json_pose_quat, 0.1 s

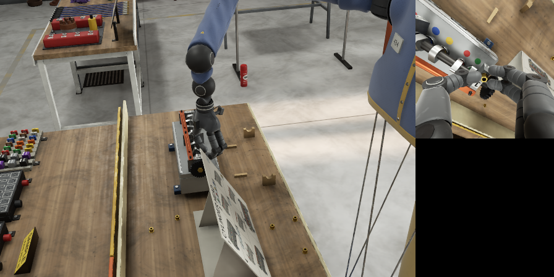R 688 -270 173, 0 0 -100, -53 85 0, 11, tips 0 -18 159, 15 16 160, -15 16 160. Base. Camera 873 1090 1081, -12 -84 -52, -98 17 -5
{"arm": {"position": [0.688, -0.270, 0.173], "rotation": [0.000, -0.277, 0.961, 0.000], "gripper": 0.011, "thumb": [0.000, -0.018, 0.159], "index": [0.015, 0.016, 0.160], "middle": [-0.015, 0.016, 0.160]}, "base": [0.000, 0.000, 0.000]}

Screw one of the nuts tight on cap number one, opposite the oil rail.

{"arm": {"position": [0.690, -0.272, 0.173], "rotation": [0.002, -0.472, 0.882, -0.004], "thumb": [0.000, -0.017, 0.159], "index": [0.015, 0.015, 0.159], "middle": [-0.015, 0.017, 0.160]}}
